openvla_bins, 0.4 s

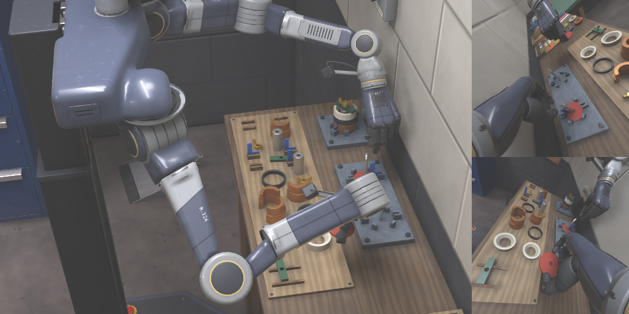R 219 150 1668, -10 75 66, 13 -64 75, 31, tips 15 16 110, 15 78 112, 6 45 65, -10 42 57, -22 41 52. L 324 -27 1850, 8 80 60, -18 -58 79, 2, tips 15 -35 124, 16 -60 125, 7 -44 69, -10 -41 61, -22 -40 55. Base. Camera 1299, -5 -76 -64

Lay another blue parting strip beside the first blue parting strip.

178 80 158 127 109 115 73 128 128 128 128 128 128 128 128 128 128 128 128 128 128 128 60 99 135 132 130 130 10 128 128 128 128 128 128 128 128 130 128 128 130 128 128 129 128 128 128
